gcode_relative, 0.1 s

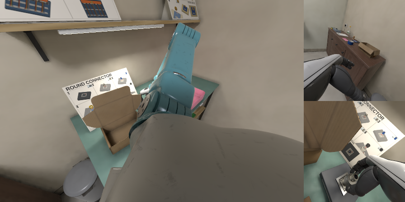R 183 -679 65, 0 0 -100, 90 -44 1, 33, tips 14 23 124, 25 71 126, 7 72 125. L 415 194 146, 38 -77 -52, -86 -50 11, 96, tips 15 12 123, 21 -106 124, 4 -106 125. Base. Head -86 39. Camera 86 -85 563, 6 -77 -63, -100 -8 0

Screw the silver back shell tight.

T1 G91 G1 X0.2 Y-0.5 Z-0.1 A0.3 B-0.1 C10.1 S38.5
